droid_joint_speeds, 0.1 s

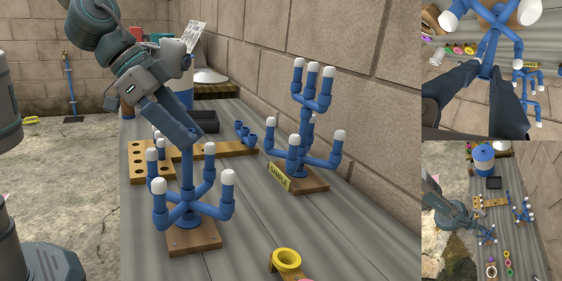R joints 67 53 90 -75 -14 58, 378 -680 193, 46 -48 -74, 72 69 0, 25. Torso joints 261. Camera 101 -1097 401, 56 73 -40, 80 -60 2

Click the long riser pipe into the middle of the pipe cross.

[-0.01, 0.08, -0.02, 0.23, -0.01, -0.22, 1.00, 0.000]
